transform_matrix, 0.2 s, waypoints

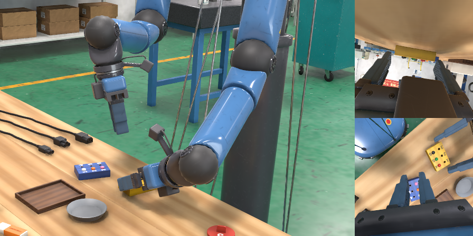R 421 94 115, -11 21 -97, 36 92 16, 22. L 434 208 31, -3 -87 -50, 100 -3 0, 89. Camera 1088 1144 579, -59 -74 -33, -79 61 5
right matrix: -0.926 0.362 -0.112 0.421 0.333 0.918 0.213 0.094 0.180 0.160 -0.971 0.115; gripper: 0.022
left matrix: 0.014 1.000 -0.026 0.434 0.499 -0.029 -0.866 0.208 -0.866 -0.001 -0.499 0.031; gripper: 0.089

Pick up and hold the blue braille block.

right matrix: -0.813 0.567 -0.136 0.429 0.491 0.792 0.364 0.085 0.314 0.229 -0.922 0.107; gripper: 0.084
left matrix: 0.133 0.987 -0.088 0.441 0.539 -0.146 -0.829 0.209 -0.832 0.062 -0.552 0.066; gripper: 0.049
